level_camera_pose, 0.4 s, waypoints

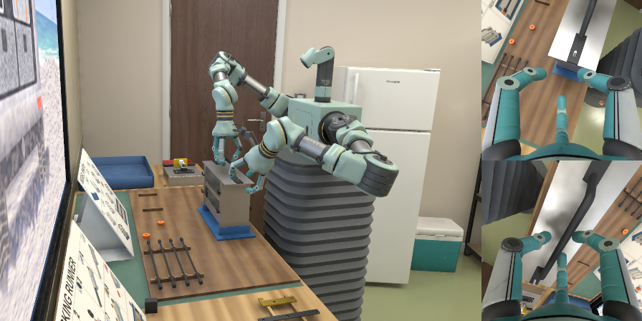R -40 362 1484, 5 100 -9, -96 2 -28, 39, tips 0 -28 147, 24 14 146, -24 14 146. L 28 371 1280, -40 75 52, 46 -33 83, 56, tips 0 36 146, 31 -18 146, -31 -18 147. Base. Camera 611, 1 23 97, 100 -4 0
R490590621505600491404502472039t500500500i500500500m500500500 L507593570460575552546467583056t500500500i500500500m500500500 B500500500

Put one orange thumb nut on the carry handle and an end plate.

R483577632502600492403500475041t500499500i501501500m499500500 L507593570460575552546467583057
